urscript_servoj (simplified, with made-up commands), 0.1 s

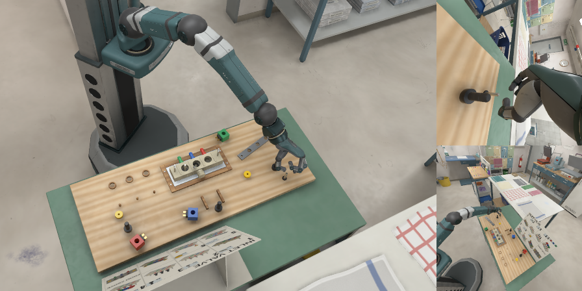R joints 16 55 62 12 -46, 815 -235 74, 21 -51 -83, 95 32 4, 12, tips 17 28 106, 17 66 108, 6 44 74. Torso joints 595. Base. Camera 791 -979 1264, -17 51 -84, 90 44 8
servoj([0.2843, 0.9646, 1.0858, 0.2104, -0.8033])
rq_move(223)
set_thumb([0.017, 0.028, 0.106])
set_index([0.017, 0.066, 0.108])
set_middle([0.006, 0.044, 0.074])
set_torso([0.595])
set_base([0.000, 0.000, 0.0000])

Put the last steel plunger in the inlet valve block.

servoj([0.2826, 0.9840, 1.1014, 0.1751, -0.8020])
rq_move(224)
set_thumb([0.017, 0.027, 0.106])
